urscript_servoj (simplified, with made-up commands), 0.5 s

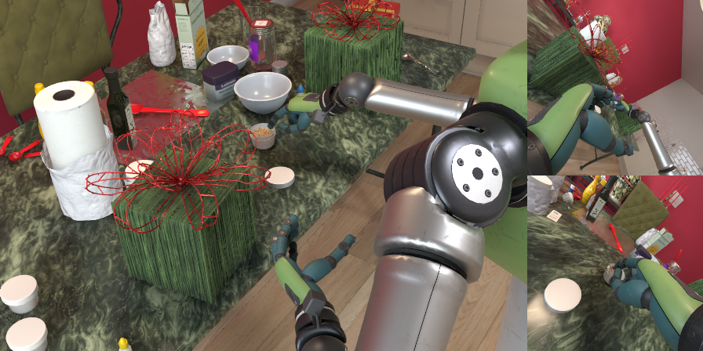R joints 41 12 -42 67 16 -45 23, 719 -65 77, 25 7 -97, 93 26 26, 0, tips 33 78 95, 29 110 122, 6 40 64, -10 37 59, -22 37 55. L joints -45 50 -12 126 41 32 81, 316 188 207, 40 -90 17, -91 -41 1, 86, tips 15 4 125, 21 -97 125, 4 -97 125, -12 -98 122, -27 -94 107. Camera -319 687 932, 68 -43 -60, -57 -82 -6
right: servoj([0.7207, 0.2026, -0.7274, 1.1679, 0.2722, -0.7781, 0.3952])
right: rq_move(255)
right: set_thumb([0.033, 0.078, 0.095])
right: set_index([0.029, 0.110, 0.122])
right: set_middle([0.006, 0.040, 0.064])
right: set_ring([-0.010, 0.037, 0.059])
right: set_little([-0.022, 0.037, 0.055])
left: servoj([-0.7883, 0.8719, -0.2101, 2.1905, 0.7078, 0.5588, 1.4192])
left: rq_move(27)
left: set_thumb([0.015, 0.004, 0.125])
left: set_index([0.021, -0.097, 0.125])
left: set_middle([0.004, -0.097, 0.125])
left: set_ring([-0.012, -0.098, 0.122])
left: set_little([-0.027, -0.094, 0.107])

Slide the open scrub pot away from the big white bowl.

right: servoj([0.8539, 0.1091, -0.7107, 0.8026, 0.3142, -0.6068, 0.3325])
right: set_index([0.029, 0.109, 0.122])
right: set_middle([0.005, 0.040, 0.063])
right: set_little([-0.022, 0.038, 0.055])
left: rq_move(26)
left: set_middle([0.004, -0.098, 0.125])
left: set_little([-0.028, -0.098, 0.105])
